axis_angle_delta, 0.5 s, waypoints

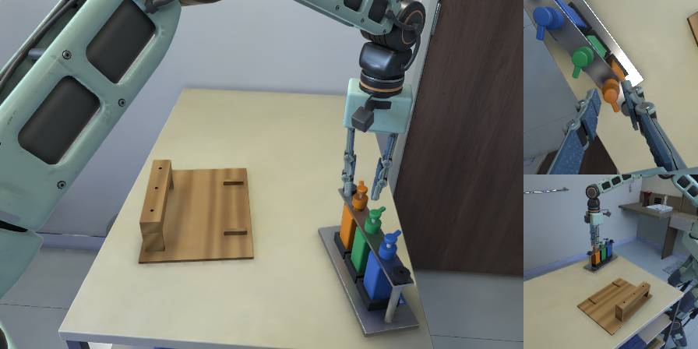R 654 37 164, 1 0 -100, -55 84 -1, 34. Base. Camera 84 -286 623, 58 58 -57, 72 -70 2

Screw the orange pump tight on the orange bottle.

position: 0.0 0.0 -1.4; rotation: -0.01 0.03 1.00 6.4; gripper: 2.3
base: 0.0 0.0 0.0
